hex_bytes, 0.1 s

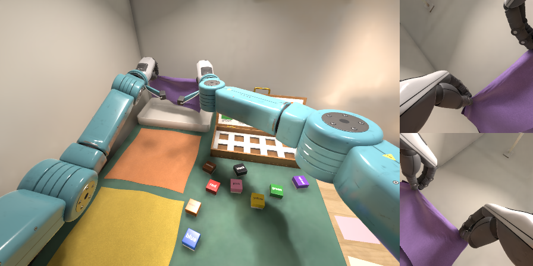R 9 279 634, -2 67 74, -3 -74 67, 0, tips 16 48 121, 22 53 125, 3 52 124. L -171 279 666, 3 67 74, -3 74 -67, 0, tips 16 -49 124, 20 -63 125, 4 -57 125. Base. Head 0 40. Camera 461, 0 64 77, 100 0 0

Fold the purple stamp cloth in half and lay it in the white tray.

800800800800800800FFF800800800800800800800800800800800800800800800FFF800800800800800800800800800800800800800800
